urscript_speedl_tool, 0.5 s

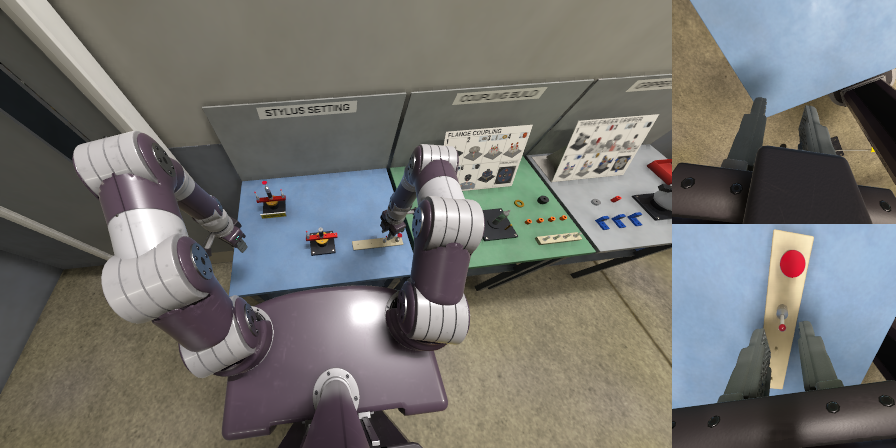R 219 839 441, 0 100 -1, 44 -1 -90, 29. L -340 712 328, 0 100 1, 88 1 -47, 34. Base. Camera 1793, 0 86 50, 100 0 0

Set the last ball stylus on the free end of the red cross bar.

speedl(in_tool([0.002, -0.003, 0.069, 0.01, 0.01, -0.40]), a=5) # right
rq_move(176) # right
speedl(in_tool([0.000, 0.000, 0.000, 0.00, 0.00, 0.00]), a=5) # left
rq_move(163) # left
set_base([0.000, 0.000, 0.000])
